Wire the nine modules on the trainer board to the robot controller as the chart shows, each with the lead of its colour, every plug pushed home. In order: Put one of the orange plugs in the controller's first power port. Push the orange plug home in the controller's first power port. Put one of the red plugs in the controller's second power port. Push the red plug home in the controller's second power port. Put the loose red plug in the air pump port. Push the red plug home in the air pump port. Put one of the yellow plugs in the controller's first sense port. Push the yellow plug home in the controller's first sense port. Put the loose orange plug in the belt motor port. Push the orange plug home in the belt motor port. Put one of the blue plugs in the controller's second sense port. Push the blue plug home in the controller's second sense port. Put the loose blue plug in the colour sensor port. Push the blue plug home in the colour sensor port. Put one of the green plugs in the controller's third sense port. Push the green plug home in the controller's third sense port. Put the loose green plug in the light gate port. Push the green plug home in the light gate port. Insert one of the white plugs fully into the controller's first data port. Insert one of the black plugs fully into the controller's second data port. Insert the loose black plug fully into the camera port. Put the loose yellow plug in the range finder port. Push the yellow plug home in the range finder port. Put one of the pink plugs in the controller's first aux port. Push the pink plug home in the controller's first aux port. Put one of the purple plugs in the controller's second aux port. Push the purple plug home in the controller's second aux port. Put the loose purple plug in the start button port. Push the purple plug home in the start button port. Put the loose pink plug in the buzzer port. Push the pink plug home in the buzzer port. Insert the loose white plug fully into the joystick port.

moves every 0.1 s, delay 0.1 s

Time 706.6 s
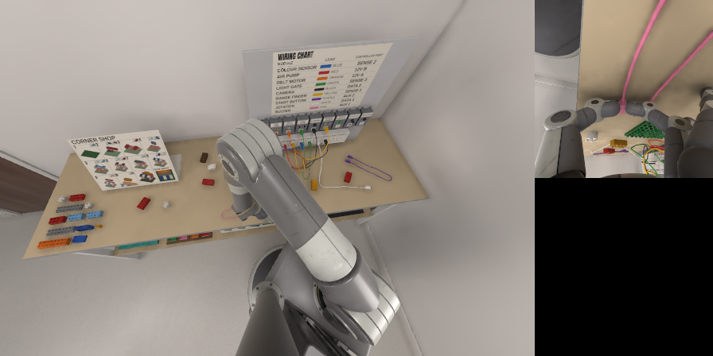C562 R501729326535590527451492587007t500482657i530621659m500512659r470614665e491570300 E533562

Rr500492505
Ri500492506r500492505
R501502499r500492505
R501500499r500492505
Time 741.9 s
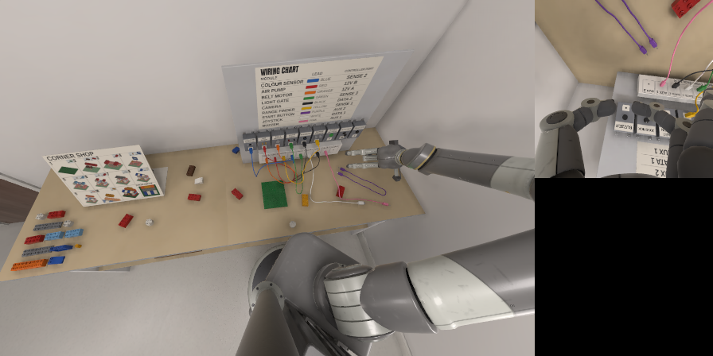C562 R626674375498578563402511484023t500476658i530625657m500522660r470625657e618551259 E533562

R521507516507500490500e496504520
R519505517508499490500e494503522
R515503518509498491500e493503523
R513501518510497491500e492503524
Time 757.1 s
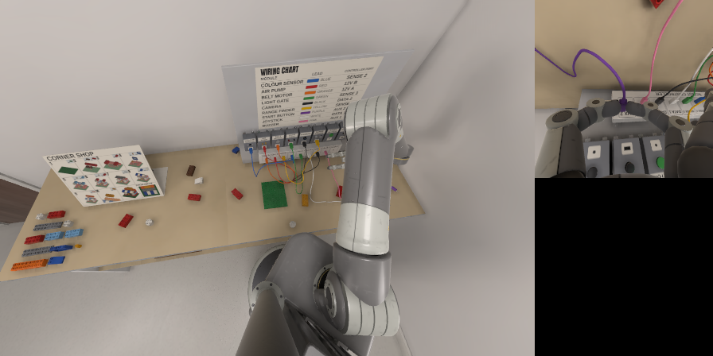C562 R605702386475585547405487472007t500483657i530626655m500513659r470625657e557574324 E533562

R484526519499501499500
R490518518
R495512516
R497509512
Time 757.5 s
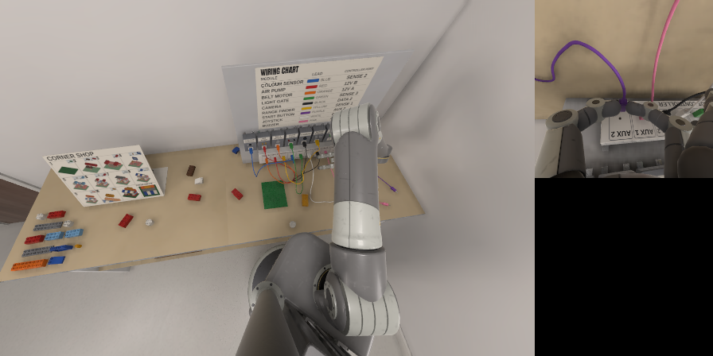C562 R599713394476586546404488473007t500483657i530626655m500513659r470625657e553583329 E533562

R499505507
hold
hold
hold
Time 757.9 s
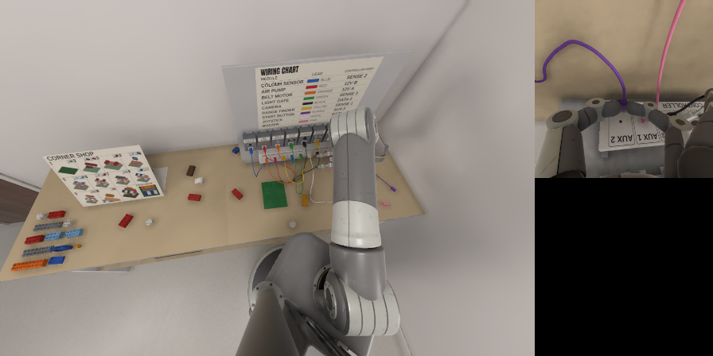C562 R598715397477586546404488473007t500483657i530626655m500513659r470625657e553586330 E533562

R500496503
R499492506
R499492507
R499495507
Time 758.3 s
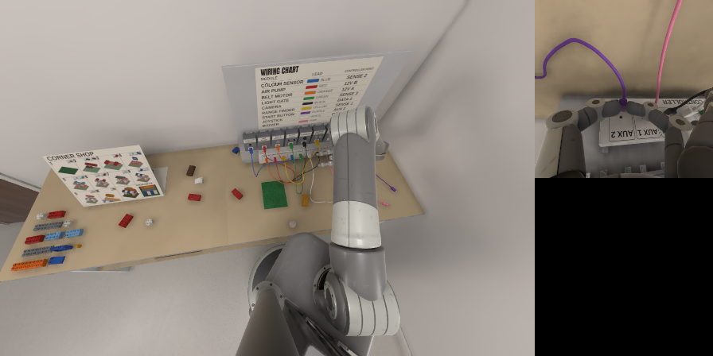C562 R598713399477586546404488473007t500483657i530626655m500513659r470625657e553586330 E533562

R499497506
R499498503
R500499501
hold
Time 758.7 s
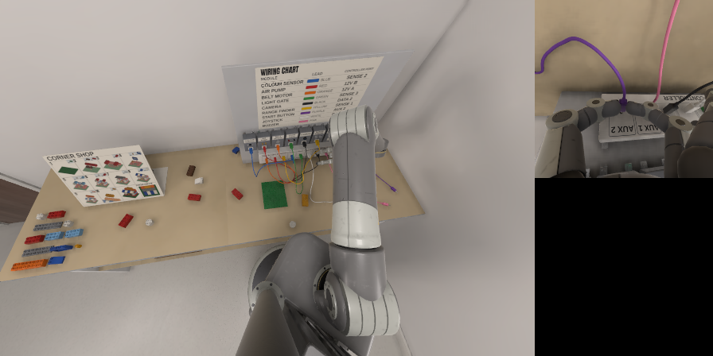C562 R597712401477586546404488473007t500483657i530626655m500513659r470625657e553585330 E533562

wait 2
R500500501
R500500502500499501500
R500500502
R500500502
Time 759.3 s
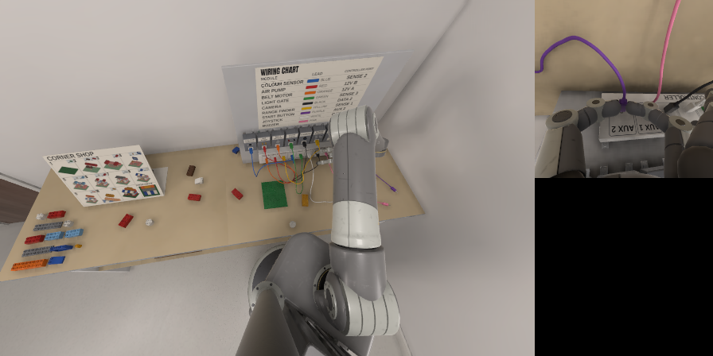C562 R598712401476586546405488473007t500483657i530626655m500513659r470625657e553586330 E533562

R499500502
R498500501
R499500501
R500500502
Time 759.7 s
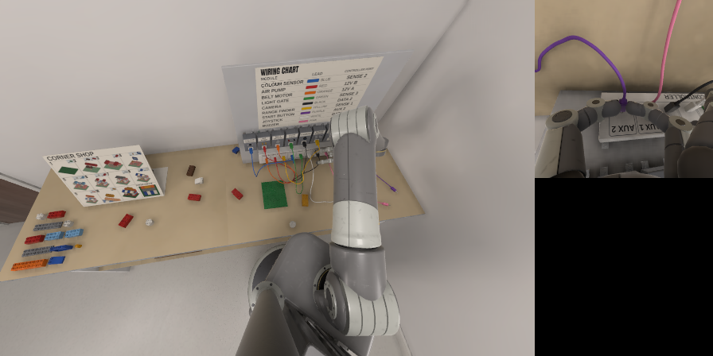C562 R597712402476586546405487473007t500483657i530626655m500513659r470625657e553586330 E533562

R499500504
R498500506
R498501507
R498501506
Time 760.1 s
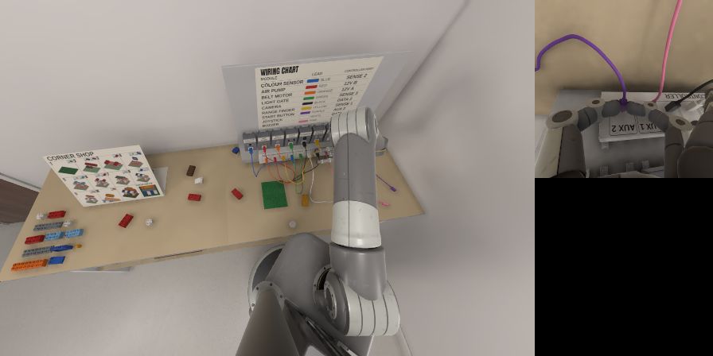C562 R597712403476586546405487473007t500483657i530626655m500513659r470625657e553586330 E533562

R498501504
R498500504
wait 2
R499500502t500504498m500494497
R499500501t500499500m500499500r500501500
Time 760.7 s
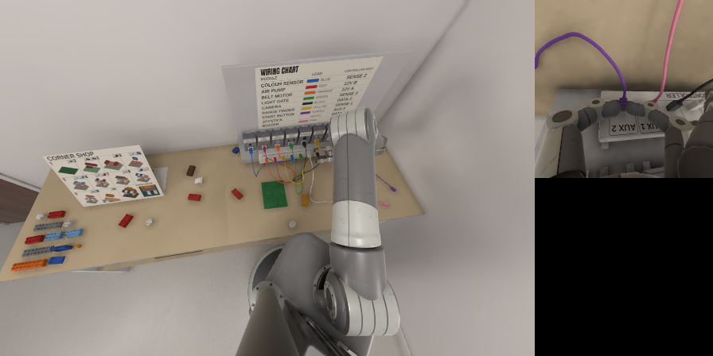C562 R597712404476586546405487473006t500483657i530626655m500513659r470625657e553587330 E533562

R499500501t500498500m500501500
R500500500t500497500m500503500
R501500497503502502500t500496500m500504500r500502498
R501501495507504504500t500496500m500504500
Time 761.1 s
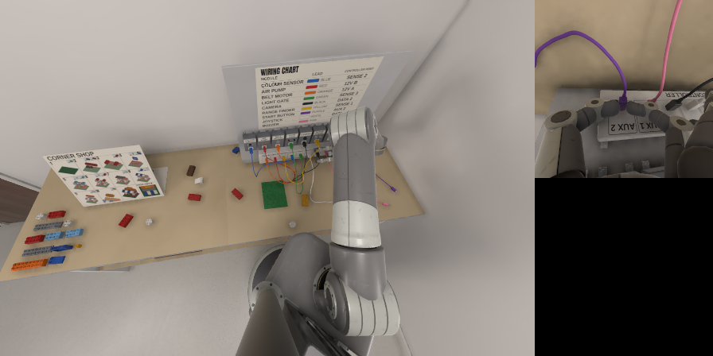C562 R597712404475585546405487473009t500481657i530626655m500514659r470622659e553587330 E533562

R501502491513506507500m500504500e519496497
R500504488518507510500t500499500i500499501e527499496
R501505488517507509500m500502501
R501505491514506506500t500500501
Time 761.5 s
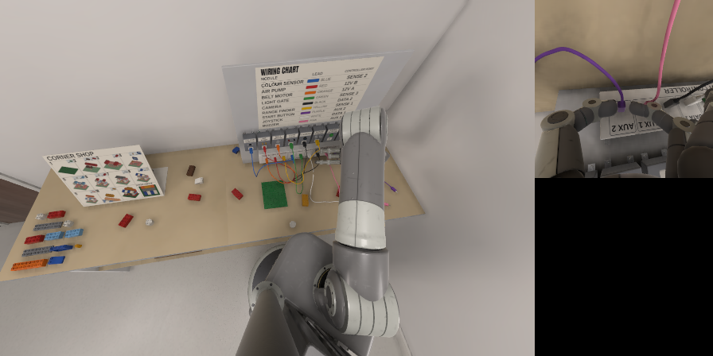C562 R597712401472573562404482478017t500478657i530626655m500519659r470622659e561585329 E533562

R500504495508504503500
Ri500500501r500504496
hold
hold
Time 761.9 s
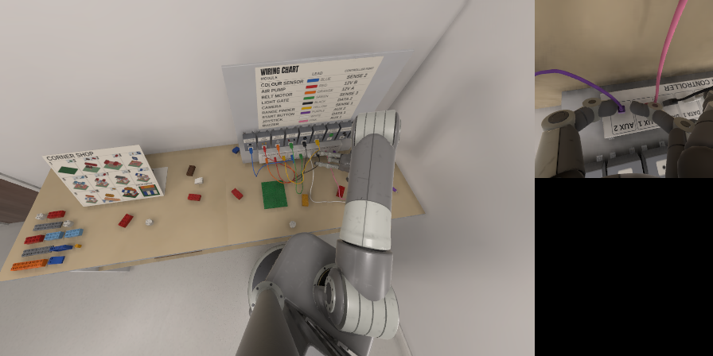C562 R597714399473563573404479482018t500478658i530625656m500520660r470622659e567586328 E533562

hold
Rt500505500m500495500r500503497
hold
Rt500505500m500495500r500503497
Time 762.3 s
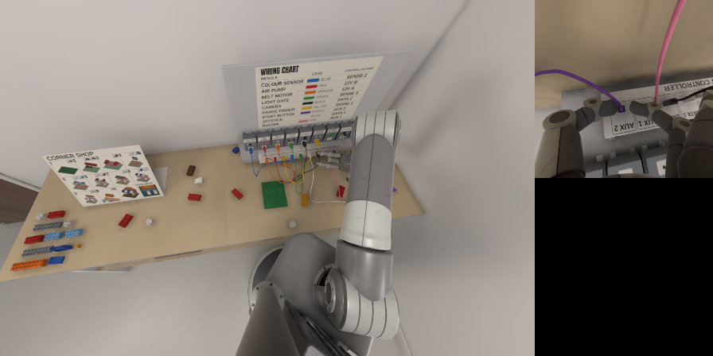C562 R597714399472563573404479482014t500480658i530625657m500517660r470622660e567586328 E533562

Rt500501499i500499501m500497498r500503498
Rt500505497i500496504m500491495r500499500
Rt500500499i500499500m500498499r500503497
R500500501t500503498i500497502m500494498r500498502
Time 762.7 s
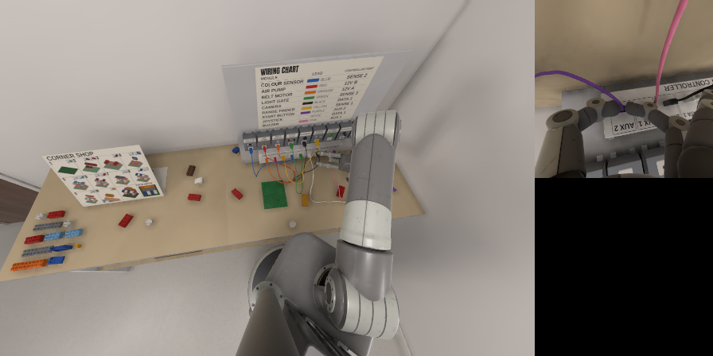C562 R597714399472563573404479482003t500484657i530623658m500510657r470621660e567587328 E533562

R499500503t500500501i500504497m500504503r500503497
R499499505t500500502i500503497m500505504
R499499507t500499502m500506504r500502498
R498500508t500499502i500505496m500503501r500503497
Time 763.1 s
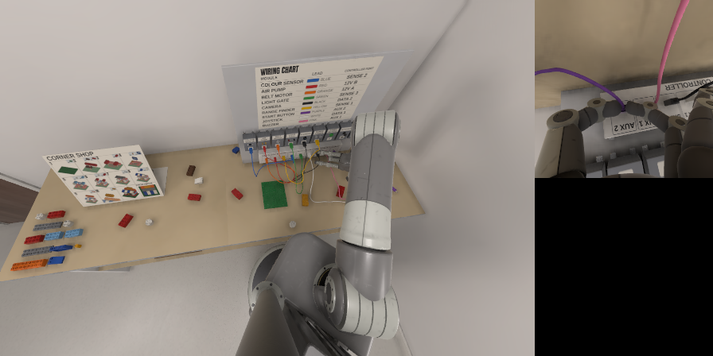C562 R597714400472563572404479482005t500485657i530620661m500513660r470621661e567587328 E533562

R497500510i500505495m500500499r500503497
R496500512t500498503i500506495r500505496
R495499514t500497504i500505495r500503497
R494499514t500496505
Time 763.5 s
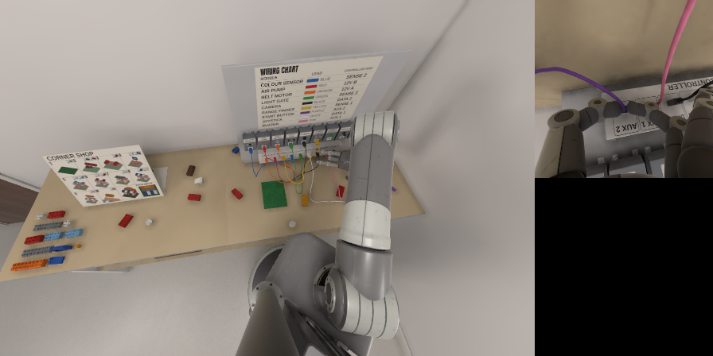C562 R597714402473563573404479482005t500486655i530622659m500514660r470621660e567587329 E533562

Rr500505496
R495499508t500496503i500502498m500498499r500504496
R496499503t500498502i500499501m500495498r500502498
R496499501t500501501i500495504m500492496r500496503
